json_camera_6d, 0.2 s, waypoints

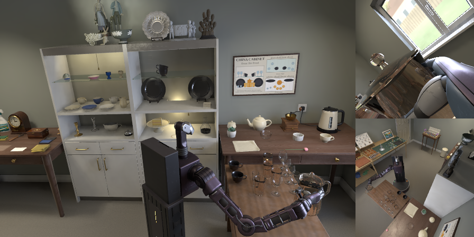R 720 379 1342, 22 -30 93, 97 -4 -24, 81, tips 11 -12 102, 16 97 99, 1 94 103, -11 94 100, -24 95 81. Base. Camera 1790, -6 -94 -35
{"arm": {"position": [0.720, 0.379, 1.342], "rotation": [-0.109, -0.953, -0.282, 0.970, -0.040, -0.239], "gripper": 0.081, "thumb": [0.011, -0.012, 0.102], "index": [0.016, 0.097, 0.099], "middle": [0.001, 0.094, 0.103], "ring": [-0.011, 0.094, 0.100], "little": [-0.024, 0.095, 0.081]}, "base": [0.000, 0.000, 0.000]}

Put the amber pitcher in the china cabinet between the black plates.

{"arm": {"position": [0.704, 0.315, 1.349], "rotation": [-0.111, -0.950, -0.292, 0.937, -0.002, -0.350], "gripper": 0.081, "thumb": [0.015, 0.022, 0.105], "index": [0.018, 0.083, 0.104], "middle": [0.004, 0.082, 0.105], "ring": [-0.010, 0.088, 0.102], "little": [-0.024, 0.092, 0.083]}, "base": [0.000, 0.000, 0.000]}
